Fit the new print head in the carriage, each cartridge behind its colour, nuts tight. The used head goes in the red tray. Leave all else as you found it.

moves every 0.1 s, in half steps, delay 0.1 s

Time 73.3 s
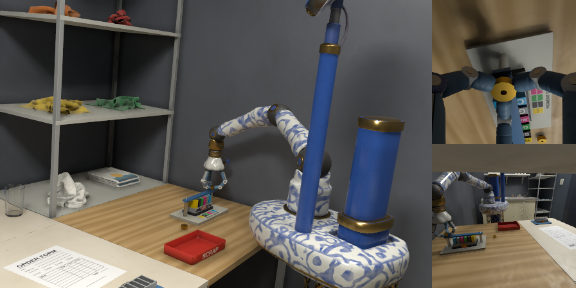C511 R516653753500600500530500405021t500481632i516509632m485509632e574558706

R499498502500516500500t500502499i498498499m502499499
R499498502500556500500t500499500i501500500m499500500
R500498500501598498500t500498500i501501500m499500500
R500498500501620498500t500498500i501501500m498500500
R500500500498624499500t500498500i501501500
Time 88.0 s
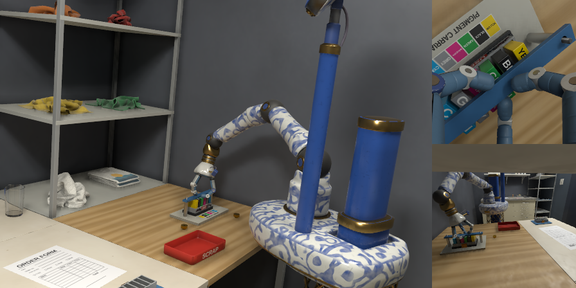C511 R502656729481594472402483510022t500479632i514508631m483511632e566555702

R501490503
hold
hold
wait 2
R503498499
R503492499500498500500
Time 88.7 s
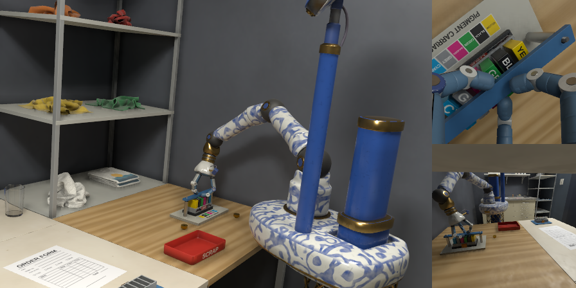C511 R502655729481594472402483510021t500480633i513508631m483511632e566554702

R500486500
R500488500
hold
hold
hold
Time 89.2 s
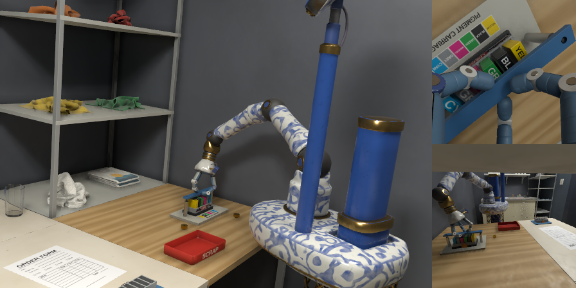C511 R502653729481594472402483509021t500480633i513508631m483511632e567553701

hold
R500498500
R500492500
R500488500
R500486500
R500486500
R500490500
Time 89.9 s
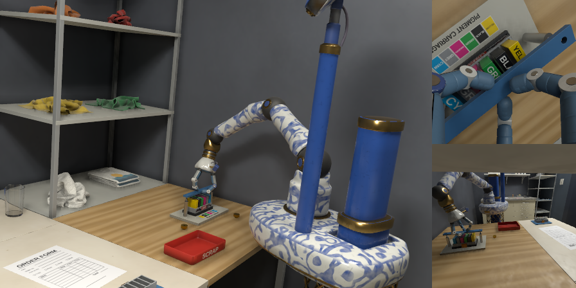C511 R502651729481594472402483509021t500480633i513508631m483511632e567552701

hold
hold
R497490498
R491482492500498500500
R474484474500488500500
R453492455500480500500
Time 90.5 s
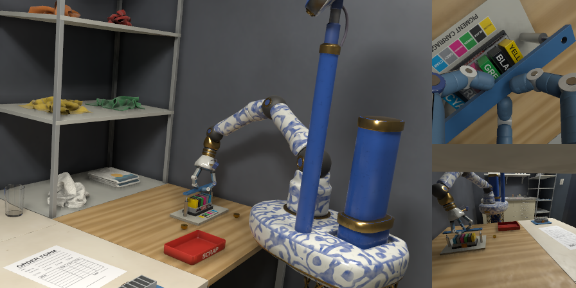C511 R501648728482594471402483508021t500480633i513508631m483511632e566550700

R432498436500472500500
R420500426498468499500
R414500420498466499500
R414500420499464502500
R415506418499462502500
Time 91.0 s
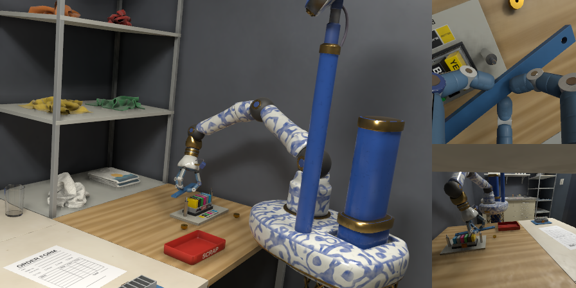C511 R484647712490594467403484485021t500480633i513508631m483511632e554554695

R420516421498464499500
R434540437498474499500
R453566455500484500500
R477584477
R491590492
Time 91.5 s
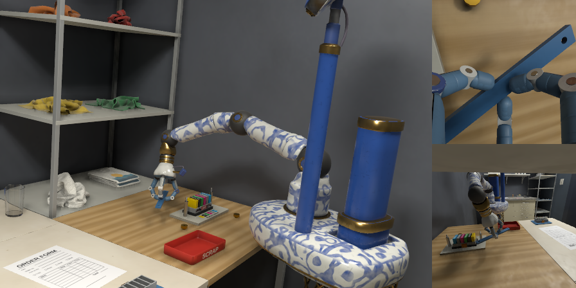C511 R466655695499593464410484459021t500480633i513508631m483511632e536569686

R498578499
R500562500
R500542500m503497499
R502530501m502498499
R499516502
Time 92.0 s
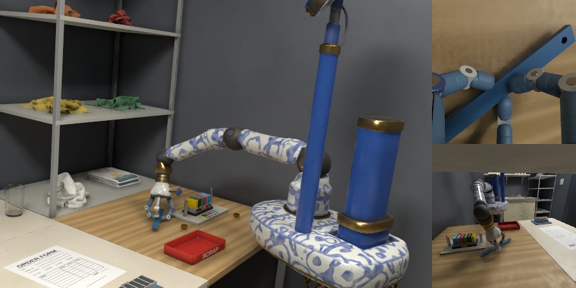C511 R464674693499593465410484459021t500480633i513508631m484510632e532583685

hold
hold
R500502500
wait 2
Rt500501500m500499500
Rt500499500m499500500
Rt500498500i501501500m499501500
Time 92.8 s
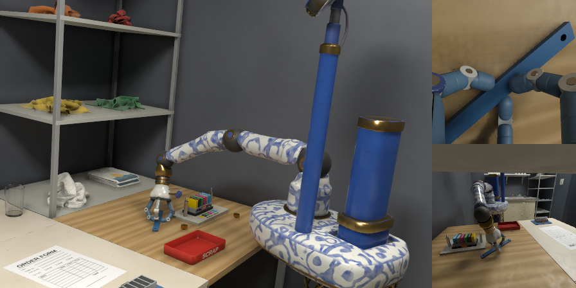C511 R464675694499594465410484459021t500480632i513508631m484511632e532583685

Rt500497500i502501500m498501500
Rt500497500i503502500m497501500
Rt500494501i507504501m494503501
Rt500493501i507504501m493502501
Rt500493502i506503501m492502502
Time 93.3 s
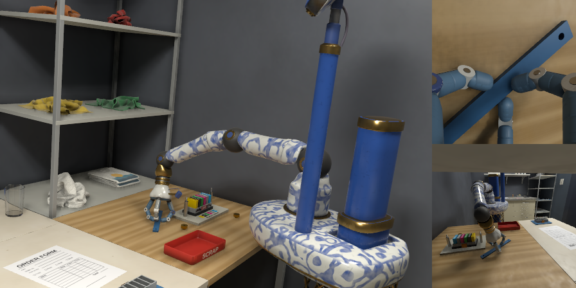C511 R464675694499594465410484459028t500477631i518510631m482513631e532583685

Rt500494502m493501502
R502500501m493501502
R502482501
R502460497
R501434484t500502501m500500501
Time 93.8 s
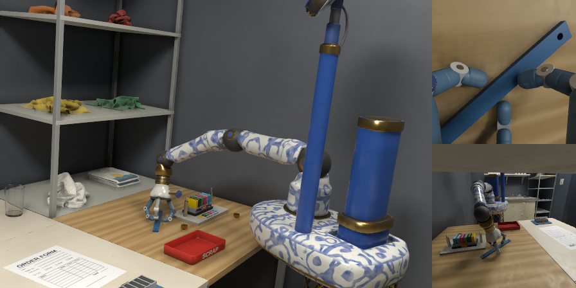C511 R464673694499594465410484459041t500470633i522513632m474514633e533580685

R502424463t500504500m503499500e517424504
R502444432m504499499e516428498
R503472404t500502499e507434486
R505492391e498446477
R506498389
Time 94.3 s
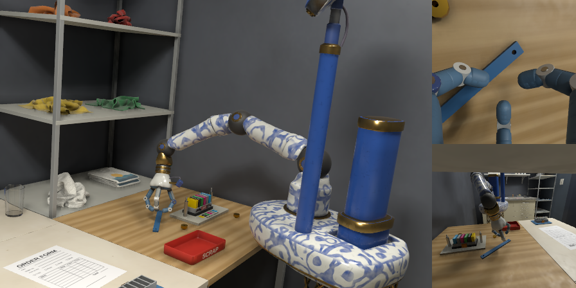C511 R465660678499594465410484459036t500474633i522513632m477513633e535562683

R505500391
R504498395
R502498413
R502498439
R502500468
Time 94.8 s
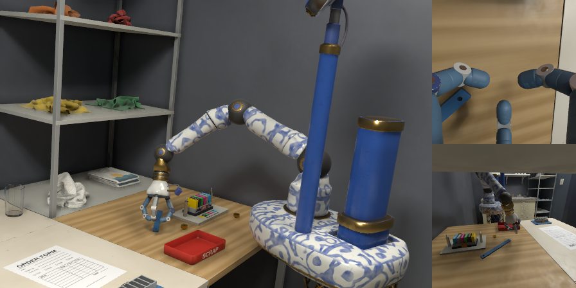C511 R466660653499594465410484459036t500474633i522513632m477513632e533555676

hold
hold
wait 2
Ri501501501m500500501
Rt500494506i506504506m495503506
Rt500479513i521512514m480512514
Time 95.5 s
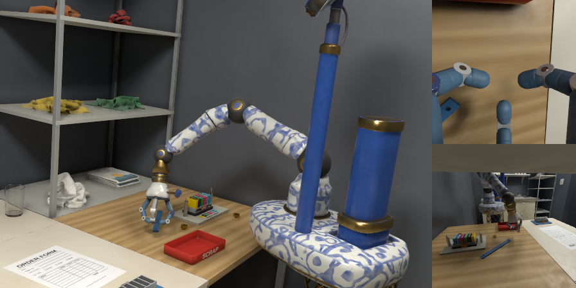C511 R466660649499594465410484459036t500474633i522513632m477513632e532554675

Rt500457515i533519515m468519515
Rt500454508i538522508m462522508
Rt500467501i531518501m469517501
Rt500483498
hold
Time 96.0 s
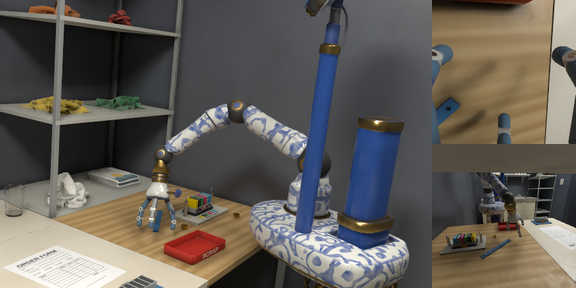C511 R466660649499594465410484459132t500425648i563537648m437537648e532554675

hold
R501496472503500499500t500505500i498498500m502499500
R501494443506498499500t500512500i492495500m508496500
R503492416510498499500t500512500i490494500m510495500
R504490400510498499500t500509499i491495499m509495499
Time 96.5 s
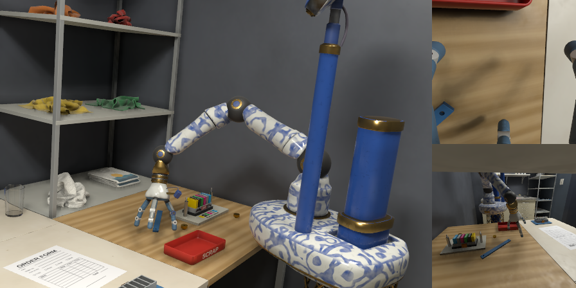C511 R466660644499594466410485458139t500424647i568539647m432539647e531552672

R505488391512498500500t500506499i491495499m509495499
R503488390512498500500t500505500i491495500m509495500
R505488391510498499500t500505500i496498500m504498500
R505488391510498499500t500505500i496498500m504498500
R505490391512500500500t500498500i495497500m505497500
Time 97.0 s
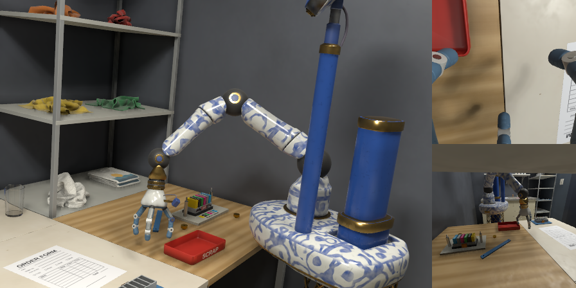C511 R467657614500597477411489455110t500437647i554531647m446531647e525543647

R504490388512500500500t500497500i498499500m501499500
R503488390509498501500t500502500m501500500
R502488391509498501500i497498500m504498500
R504490392512498500500t500503500i501500500m499500500
R503490390512498500500t500502500m499500500
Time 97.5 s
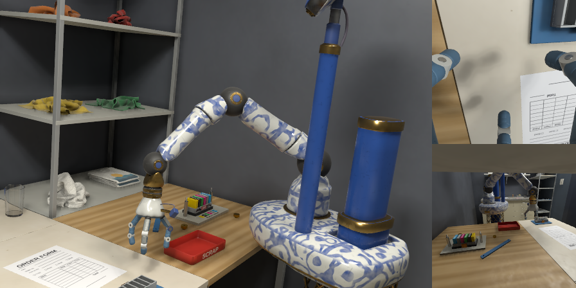C511 R467655588500599485412493454104t500438647i551529647m449530647e523542629

R503488390512498500500t500501500i502501500
R505490391510498499500
R505490391509498501500
R504490395509498501500
R503492416509500501500
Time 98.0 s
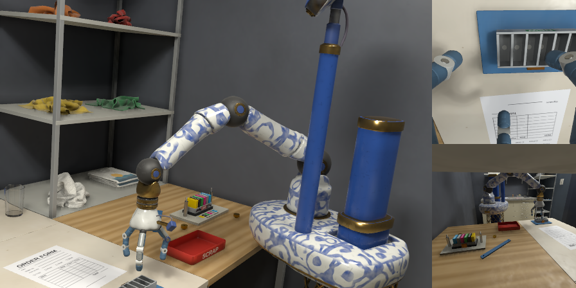C511 R468652559500600495412498452103t500440647i552529647m448530647e523548606

R503494440506500502500
R501496469
hold
R500500500
hold
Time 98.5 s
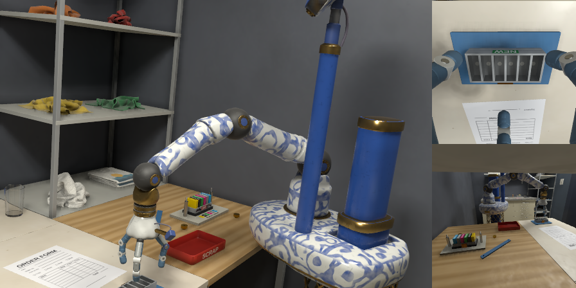C511 R469651546500600500412500452103t500440647i552530647m448530647e525555595

R500502500
R496522499
R494546498
R496560499
R499562502
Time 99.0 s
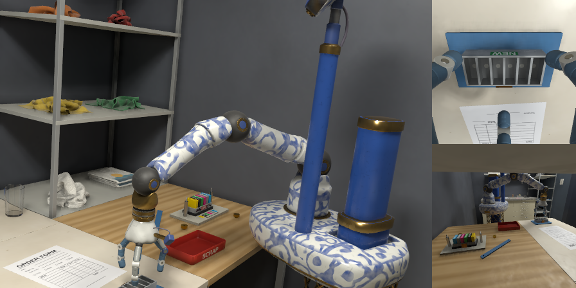C511 R468655546500600500412500452103t500440647i552530647m448530647e524558594

R500550500
R500536500
R500518500
hold
hold
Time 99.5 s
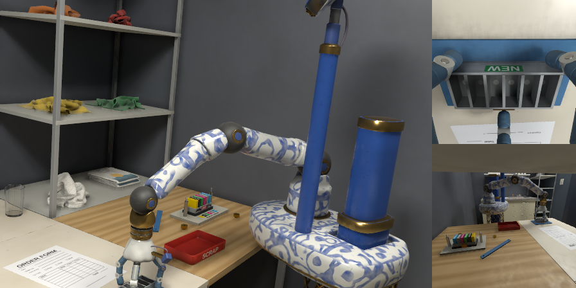C511 R468667546500600500413500452103t500440647i552530647m448530647e522565592

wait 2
Rt500504500i497499500m502499500
Rt500506500i496498500m504498500
Ri496498500
Ri496498500m504498500
Ri496498500m504498500
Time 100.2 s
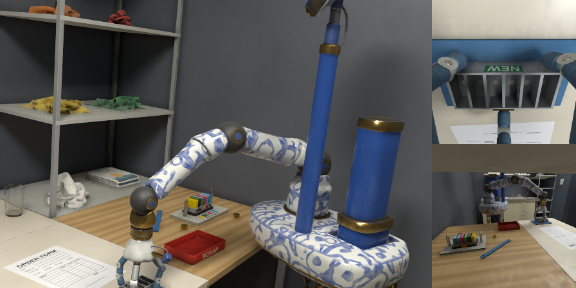C511 R468667546500600500413499452092t500446647i547527647m453527647e522565592

Rt500501500i496498500m504498500
Rt500502500i496497500m504498500
Rt500503500i496497500m504498500
Rt500503500i496497500m499500500
Rt500504500i499500500m499500500
Rt500505500i500501500
Rt500505500
Rt500505500
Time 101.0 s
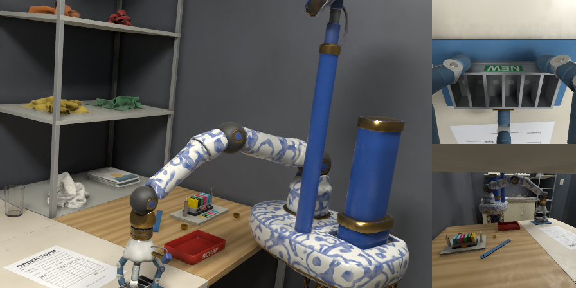C511 R468667546500600500413500452085t500450647i543524647m454526647e522565592

Rt500505500
Rt500502500i496498500m505497500
Rt500505499i490494499m511494499
Rt500509498i485491498m517490498
Rt500510498
